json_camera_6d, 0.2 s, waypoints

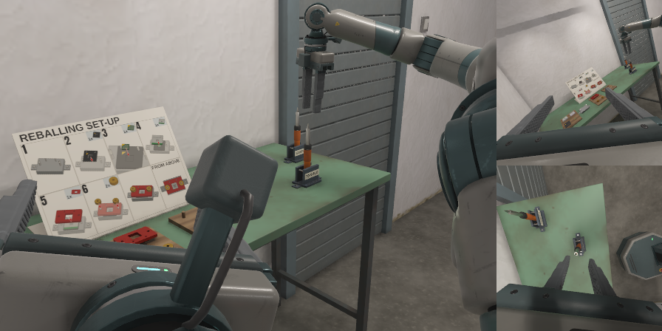R 191 -178 1293, -1 92 39, 43 35 -83, 46. L -101 37 343, -33 -24 91, 91 17 37, 128. Base. Camera 1316, -2 -94 -33
{"right": {"position": [0.191, -0.178, 1.293], "rotation": [0.902, -0.161, 0.400, 0.431, 0.352, -0.831], "gripper": 0.046}, "left": {"position": [-0.101, 0.037, 0.343], "rotation": [0.241, -0.958, -0.159, 0.912, 0.167, 0.375], "gripper": 0.128}, "base": [0.000, 0.000, 0.000]}

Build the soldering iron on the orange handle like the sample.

{"right": {"position": [0.212, -0.181, 1.253], "rotation": [0.902, -0.148, 0.406, 0.424, 0.480, -0.768], "gripper": 0.046}, "left": {"position": [-0.100, 0.036, 0.342], "rotation": [0.242, -0.957, -0.159, 0.911, 0.168, 0.376], "gripper": 0.128}, "base": [0.000, 0.000, 0.000]}
